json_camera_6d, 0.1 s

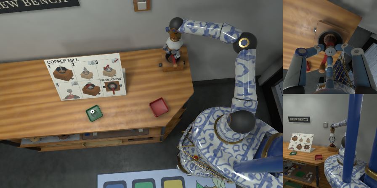R 192 -250 1300, 7 35 93, 99 7 -10, 36, tips 0 -26 147, 23 13 146, -22 13 146. Base. Camera 1294, -6 -35 -94
{"arm": {"position": [0.192, -0.250, 1.300], "rotation": [0.105, -0.933, 0.345, 0.992, 0.073, -0.105], "gripper": 0.036, "thumb": [0.000, -0.026, 0.147], "index": [0.023, 0.013, 0.146], "middle": [-0.022, 0.013, 0.146]}, "base": [0.000, 0.000, 0.000]}

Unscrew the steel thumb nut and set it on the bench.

{"arm": {"position": [0.192, -0.250, 1.300], "rotation": [0.530, -0.805, 0.268, 0.845, 0.476, -0.243], "gripper": 0.036, "thumb": [0.000, -0.026, 0.147], "index": [0.023, 0.013, 0.146], "middle": [-0.022, 0.013, 0.146]}, "base": [0.000, 0.000, 0.000]}
